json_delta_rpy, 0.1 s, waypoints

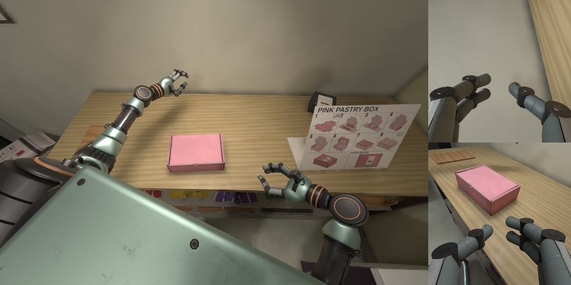R 396 -34 168, 30 81 -51, 95 -26 15, 17, tips 0 -18 146, 12 16 146, -12 16 146. L 693 453 217, 95 -24 -19, -19 5 -98, 24, tips 0 21 145, 12 -20 146, -12 -20 146. Base. Camera 114 37 696, 52 23 -82, 41 -91 1

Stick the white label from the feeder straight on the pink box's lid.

{"right": {"position": {"x": 3.3, "y": -4.8, "z": -1.6}, "rotation": {"roll": 0.3, "pitch": 0.2, "yaw": 0.3}, "grip": 0.13, "thumb": {"thumb_x": 0.0, "thumb_y": 0.2, "thumb_z": 0.2}, "index": {"index_x": 0.0, "index_y": 0.3, "index_z": 0.1}, "middle": {"middle_x": 0.0, "middle_y": 0.4, "middle_z": 0.1}}, "left": {"position": {"x": 3.8, "y": -5.5, "z": 0.0}, "rotation": {"roll": 0.2, "pitch": 0.1, "yaw": 0.0}, "thumb": {"thumb_x": 0.0, "thumb_y": -0.6, "thumb_z": 0.2}, "index": {"index_x": 0.0, "index_y": 1.1, "index_z": -0.2}, "middle": {"middle_x": 0.0, "middle_y": 0.7, "middle_z": 0.0}}, "base": {"forward": 18.8, "left": -41.7, "turn_left": -7.0}}
